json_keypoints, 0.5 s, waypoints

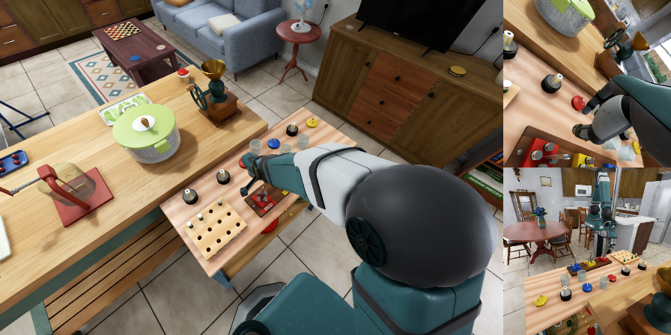R 238 524 156, 10 0 -99, 22 98 2, 12, tips 15 28 124, 15 66 126, 6 43 74. Base. Head 50 57. Camera -15 227 805, 35 42 -84, 77 -64 0
{"arm": {"points": [225.7, 523.7, 275.7, 234.5, 508.6, 155.9, 241.3, 539.4, 156.7], "thumb": [14.8, 28.0, 124.0], "index": [15.1, 65.7, 125.6], "middle": [6.3, 43.4, 73.9]}, "base": [0.0, 0.0, 0.000], "head": [0.872, 0.995]}

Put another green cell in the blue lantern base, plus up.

{"arm": {"points": [45.3, 553.2, 252.5, 51.1, 541.3, 132.2, 49.5, 572.4, 133.1], "thumb": [14.7, 27.8, 124.0], "index": [14.9, 65.4, 125.5], "middle": [6.2, 43.6, 74.0]}}
